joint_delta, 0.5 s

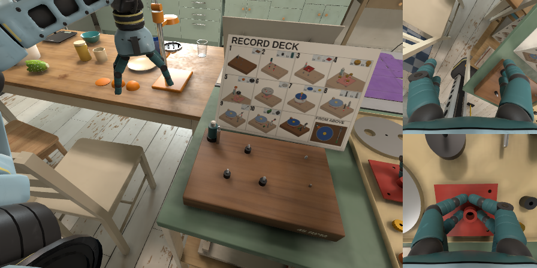R joints 105 32 -124 61 -81 78 13, 610 -334 42, 5 -25 -97, -98 -21 0, 0, tips 19 -10 127, 19 5 125, -19 20 131, -19 -19 131. L joints 126 65 -108 90 -75 105 -20, 468 379 215, -1 1 -100, 71 -70 -1, 112, tips 19 66 131, 19 -66 131, -19 -66 131, -19 66 131. Torso joints 650. Base. Camera 126 37 491, 62 31 -72, 45 -89 0

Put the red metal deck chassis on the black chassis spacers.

R542504514500509548486500t500501499i500499499m500484494r500516494 Li500500500 B500500500
